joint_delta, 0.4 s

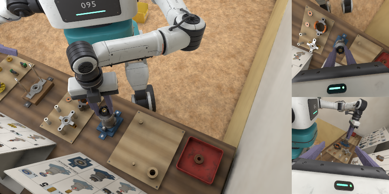R joints -21 60 53 118 -42 91 -57, 304 -285 223, 20 91 -36, 98 -17 11, 128. L joints 96 11 -80 85 -85 101 -105, 450 0 113, 0 0 -100, 1 100 0, 33. Torso joints 253. Camera 842 119 788, -53 3 -85, 14 99 -6

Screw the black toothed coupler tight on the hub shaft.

L493497509499493509111467
